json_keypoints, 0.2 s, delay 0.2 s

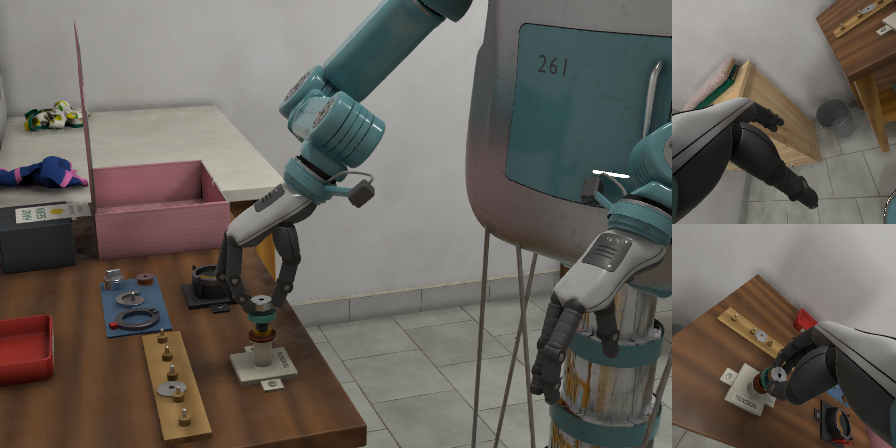R 414 -226 896, 0 0 -100, 85 -52 0, 20, tips 15 29 124, 24 63 125, 6 65 125. L 280 120 899, 0 0 -100, -100 0 0, 96, tips 15 12 123, 21 -106 124, 4 -106 125. Camera 952 517 1306, -62 -71 -33, -75 66 0
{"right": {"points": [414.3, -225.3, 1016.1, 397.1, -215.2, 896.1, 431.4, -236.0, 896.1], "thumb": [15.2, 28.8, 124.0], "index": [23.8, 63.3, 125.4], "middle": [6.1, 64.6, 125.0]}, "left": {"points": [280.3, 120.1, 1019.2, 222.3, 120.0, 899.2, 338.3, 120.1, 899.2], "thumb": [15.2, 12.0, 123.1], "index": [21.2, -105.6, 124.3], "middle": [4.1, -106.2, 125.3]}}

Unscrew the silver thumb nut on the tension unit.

{"right": {"points": [412.8, -225.8, 1015.8, 401.2, -230.3, 895.9, 423.2, -221.6, 895.7], "thumb": [16.7, 46.3, 118.6], "index": [22.1, 53.9, 122.9], "middle": [6.0, 55.7, 121.8]}, "left": {"points": [279.9, 119.5, 1019.5, 221.9, 119.5, 899.5, 337.9, 119.6, 899.5]}}
